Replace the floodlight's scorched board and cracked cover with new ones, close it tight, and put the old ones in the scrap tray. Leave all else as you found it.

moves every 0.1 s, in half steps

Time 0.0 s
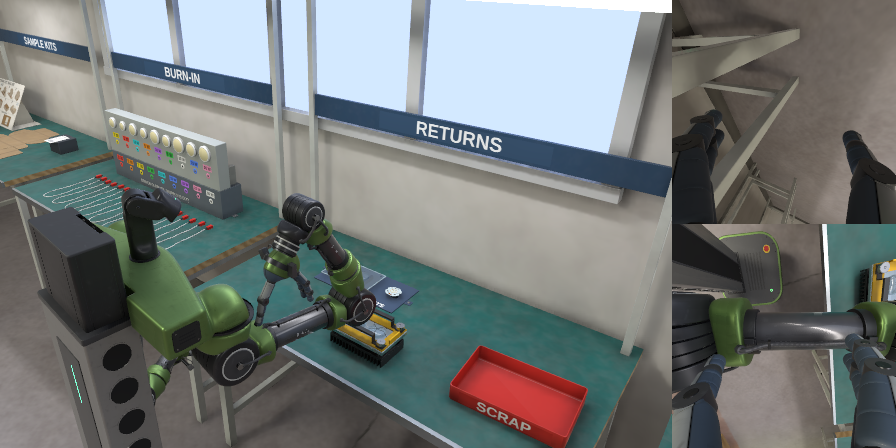C527 R470691518500600500571500570126t500425646i512574647m488574647e510713554 L359848645499588548429533438126t500575645i512426647m488426647e354795545

R499500498
B495500500
B485499500
B476498500
R492496493 L496496495 B476497500
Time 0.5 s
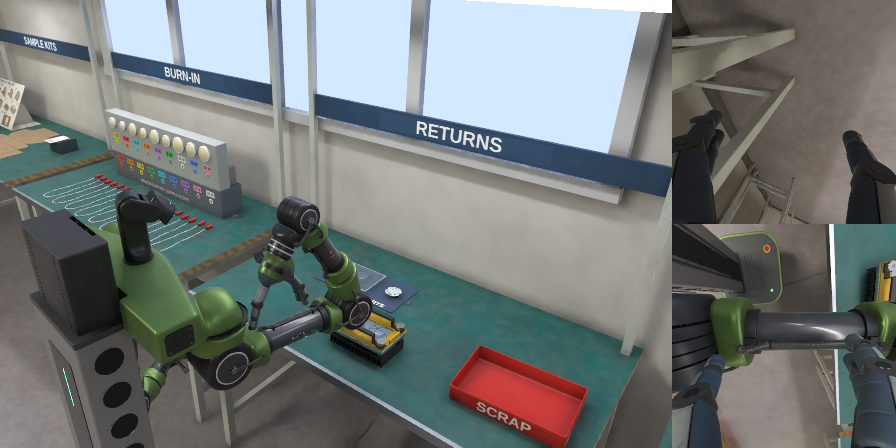C527 R465691514500600500571500570126t500425646i512574647m488574647e507713550 L355848640499588548429533438126t500575645i512426647m488426647e350795541

hold
hold
hold
hold
hold
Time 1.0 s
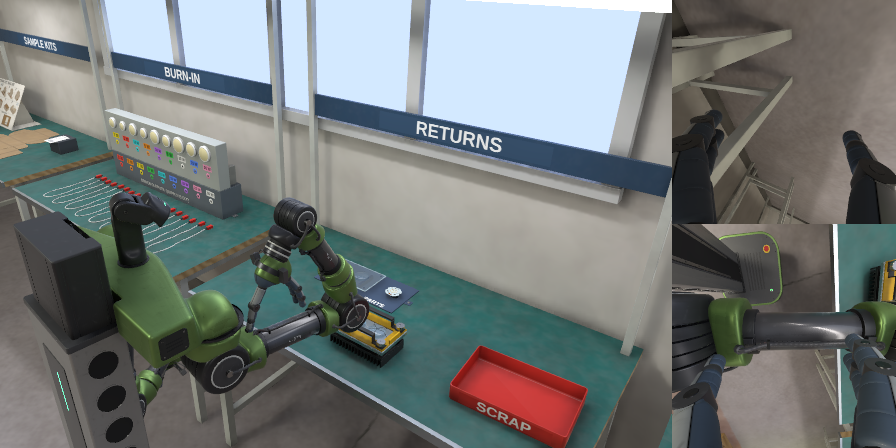C527 R465692513500600500571501570126t500425646i512574647m488574647e505713547 L354848639499588548429533438126t500575645i512426647m488426647e349795539

hold
hold
hold
hold
hold
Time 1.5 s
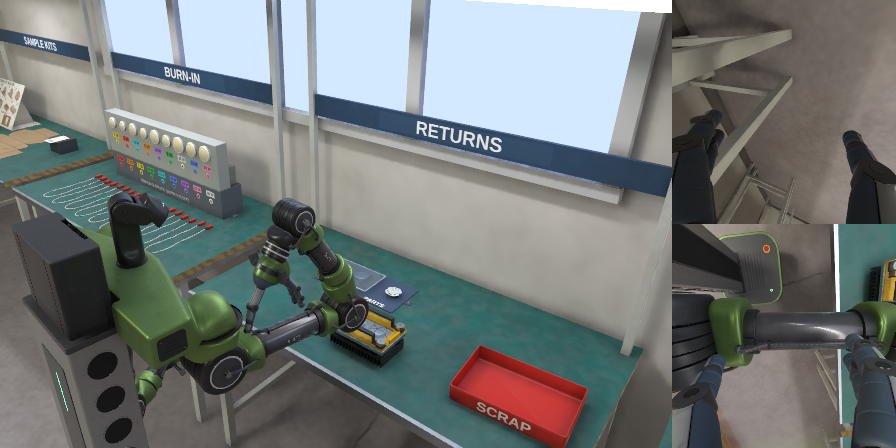C527 R464691512500600500571500570126t500425646i512574647m488574647e505713547 L354848639499588548429533438126t500575645i512426647m488426647e349795539

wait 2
R499494498 L499494498
R499486498e500488500 L500486500e500486500
R499474498e500476500 L500474500e500474500
R497462499e498464501 L500462500e501458502
R497452499e498454501 L499452498e500450500
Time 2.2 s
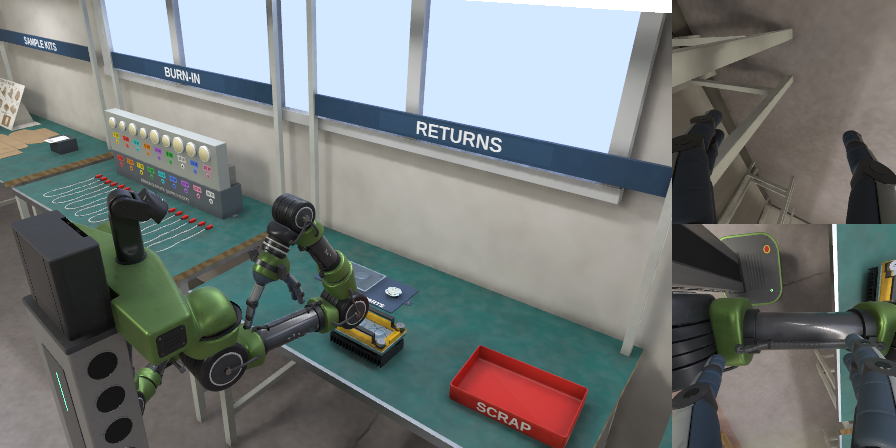C527 R464688512500600500571500570126t500425646i512574647m488574647e505710547 L354844639499588548429533438126t500575645i512426647m488426647e348791539

R497440499e500442500 L499440498e500446500
R499432498e500434500 L497432499e501446502
R499434498e500436500 L498434501e501446502
R499438498e500438500 L498438501e501446502
R497446499e500446500 L500446500e501446502
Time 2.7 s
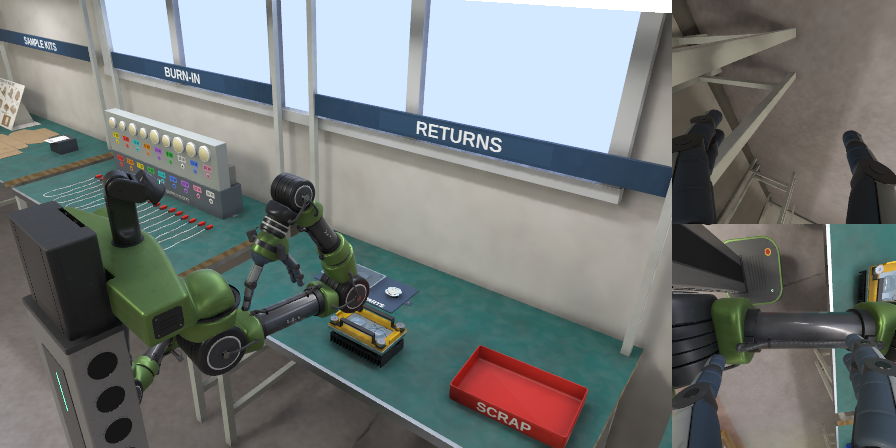C527 R464675512500600500571500570126t500425646i512574647m488574647e505697547 L354831639499588548429533438126t500575645i512426647m488426647e349780539

R497446499e500448500 L499446498e500446500
R497446499e500448500 L499446498e500446500
R499446498e500448500 L499446498e500446500
R499444498e500446500 L499444498e500446500
R499446498e500448500 L500446500e501446502
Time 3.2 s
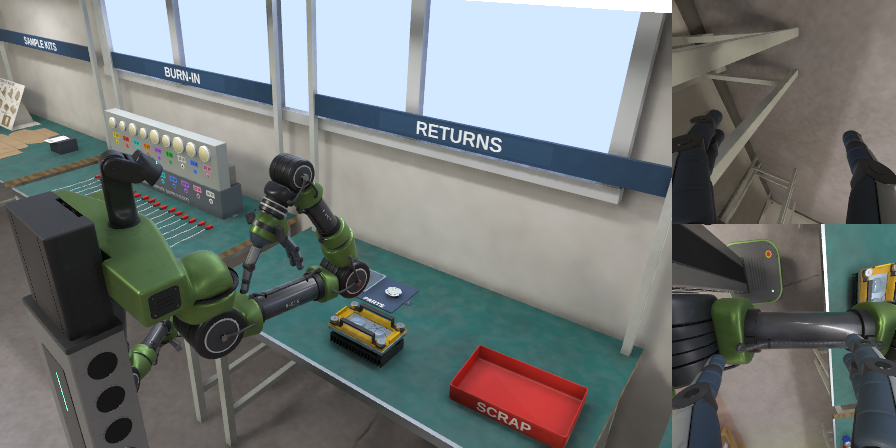C527 R464664512500600500571500570126t500425646i512574647m488574647e505686547 L354820639499588548429533438126t500575645i512426647m488426647e349769538

R497444499e500446500 L500444500e501446502
R496446497e500448500 L500446500e501446502
R496444497e500446500 L499444498e500446500
R497446499e500448500 L499446498e500446500
R499446498e500448500 L497446499e500446500
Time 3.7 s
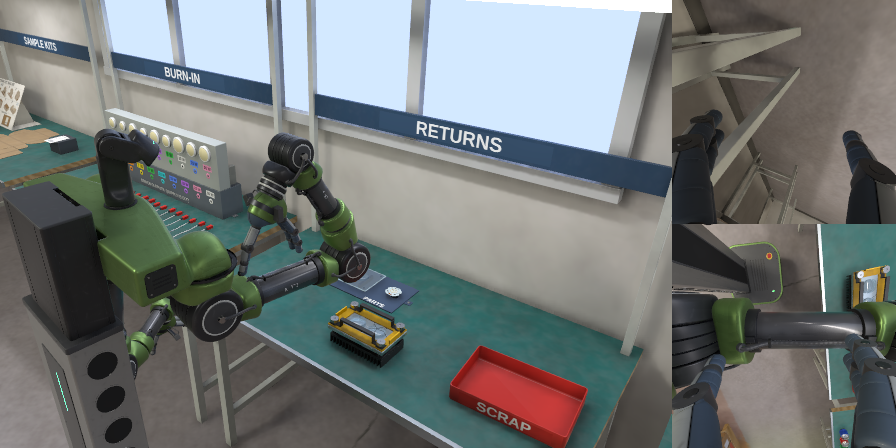C527 R464652512500600500571500570126t500425646i512574647m488574647e505674547 L354809639499588548429533438126t500575645i512426647m488426647e348757539

R499446498e500448500 L497446499e501446502
R499446498e500448500 L498446501e501446502
R497446499e500448500 L500446500e501446502
R497444499e500448500 L500446500e501446502
R497446499e500448500 L499446498e500446500
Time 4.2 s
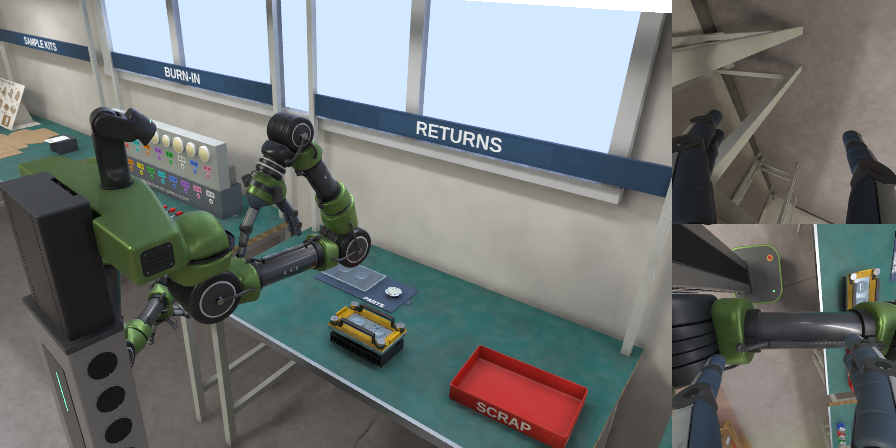C527 R464641512500600500571500570126t500425646i512574647m488574647e505663547 L354798639499588548429533438126t500575645i512426647m488426647e349746539

R496446497e500448500 L499446498e500446500
R498446496e500448500 L499446498e500446500
R499446498e500450500 L499446498e500446500
R499450498e500454500 L499450498e500446500
R497460499e498462501 L497460499e500446500
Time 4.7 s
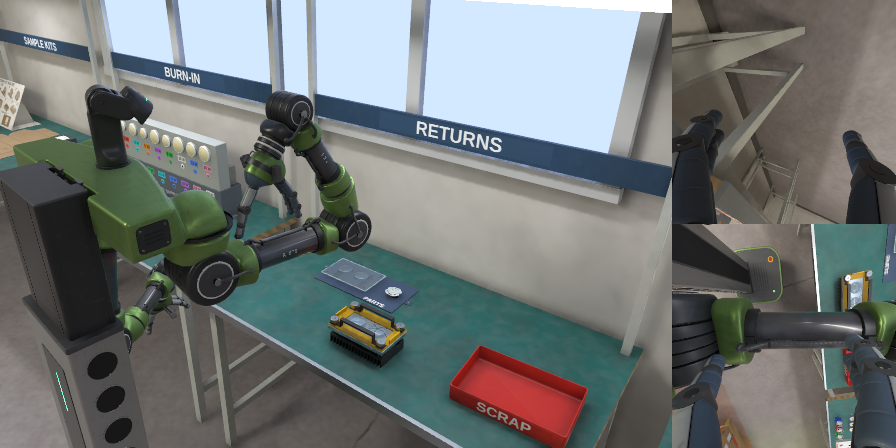C527 R464630512500600500571500570126t500425646i512574647m488574647e505652547 L354787639499588548429533438126t500575645i512426647m488426647e348735538

R497470499 L498470501e501460502
Le501476502
L500490500
hold
hold
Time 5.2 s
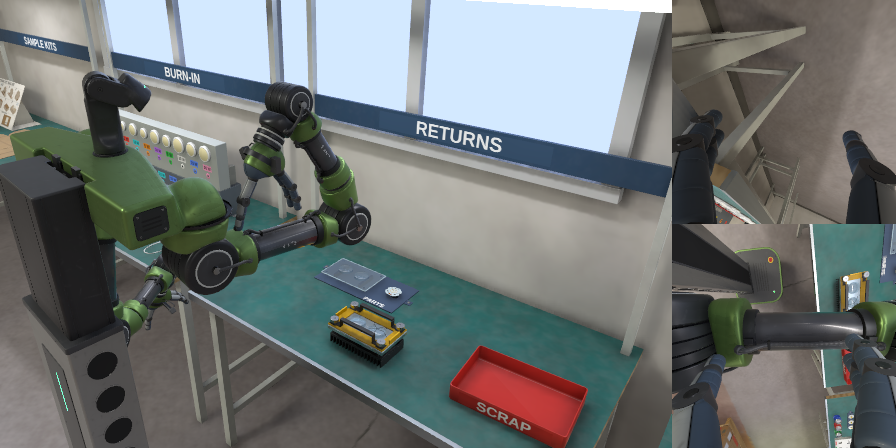C527 R464627512500600500571500570126t500425646i512574647m488574647e505649547 L354783639499588548429533438126t500575645i512426647m488426647e349730539

hold
hold
R496494497 L499496498
R498488496e500490500 L499488498e500490500
R498478496e500480500 L499478498e500480500
R499466498e500468500 L497466499e501466502
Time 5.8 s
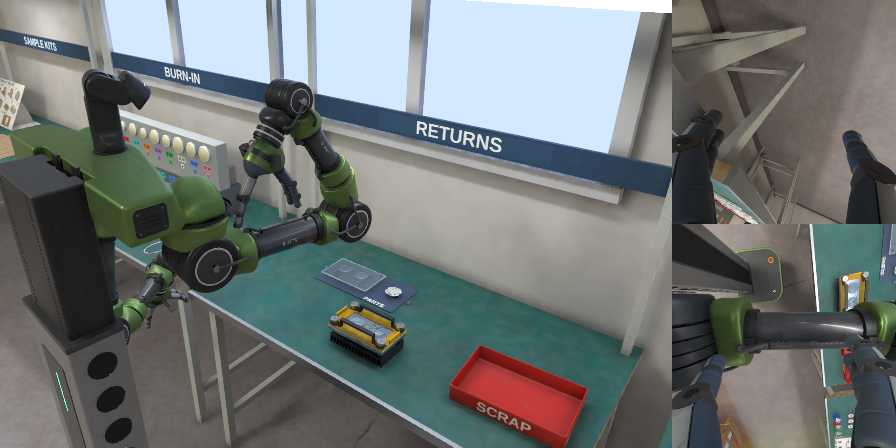C527 R464625512500600500571500570126t500425646i512574647m488574647e505647547 L354781639499588548429533438126t500575645i512426647m488426647e348728538

R497456499e500458500 L497456499e501456502
R497444499e500446500 L497444499e501450502
R497434499e501436502 L500434500e501448502
R497436499e500438500 L500438500e499448503
R496438497e500440500 L500440500e499448503
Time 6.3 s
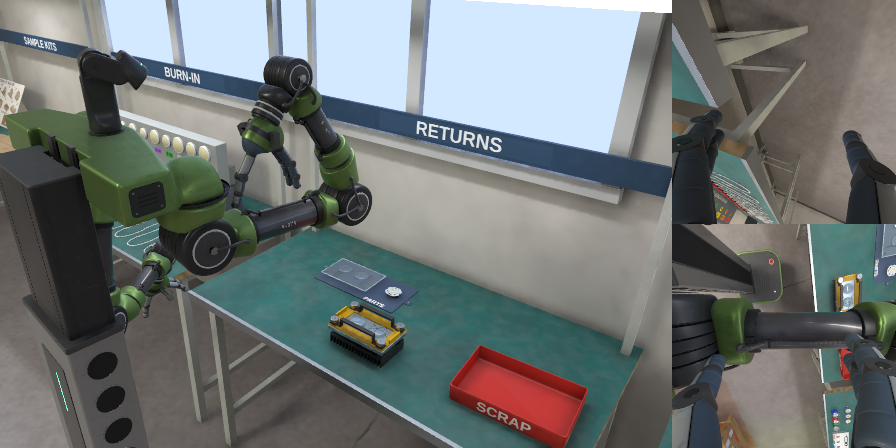C527 R464613512500600500571500570126t500425646i512574647m488574647e505636547 L354769639499588548429533438126t500575645i512426647m488426647e349719539

R498444496e500446500 L499444498e501446502
R498444496e500446500 L497444499e500446500
R499448498e500450500 L497446499e500446500
R497446499e500450500 L497446499e500446500
R497448499e498450501 L499448498e500446500
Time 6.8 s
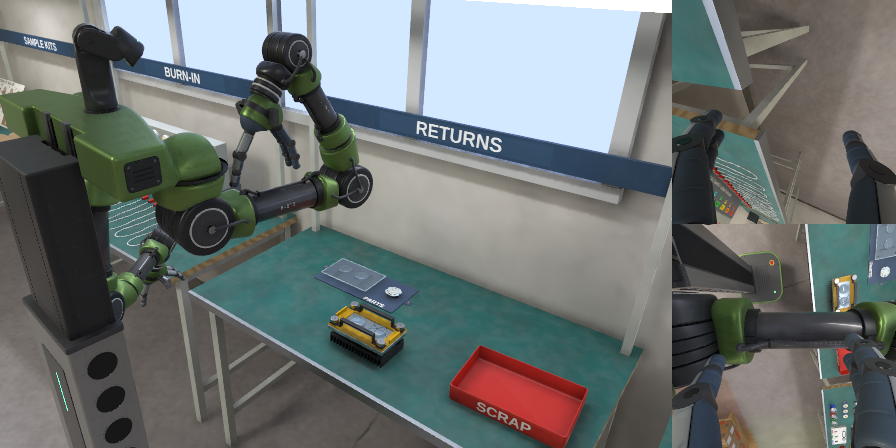C527 R464601512500600500571500570126t500425646i512574647m488574647e505624547 L354758639499588548429533438126t500575645i512426647m488426647e349708539

R497444499e500446500 L499446498e500446500
R497446499e500448500 L499446498e500446500
R498444496e500446500 L499444498e501446502
R498446496e500448500 L499446498e501446502
R498444496e500446500 L499444498e501446502
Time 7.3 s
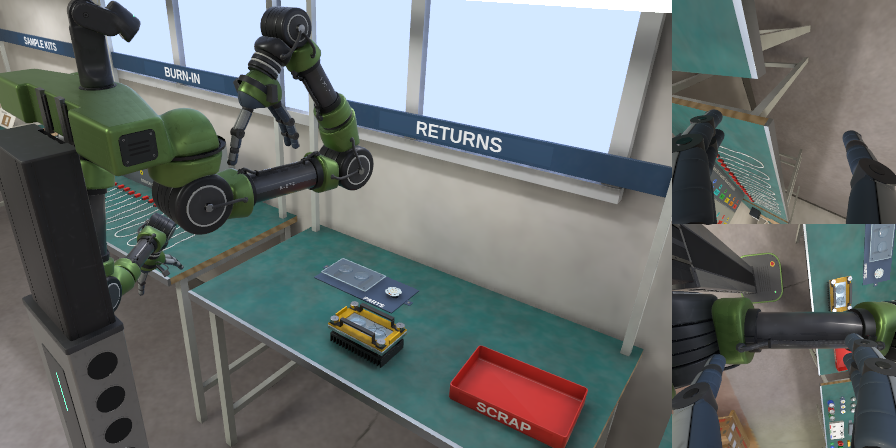C527 R464590512500600500571500570126t500425646i512574647m488574647e505613547 L354747639499588548429533438126t500575645i512426647m488426647e349696538

R497446499e500450500 L497446499e501446502
R497446499e498448501 L497444499e501446502
R497446499e498448501 L497446499e501446502
R497446499e500448500 L500446500e499446503
R496444497e500446500 L500444500e499446503
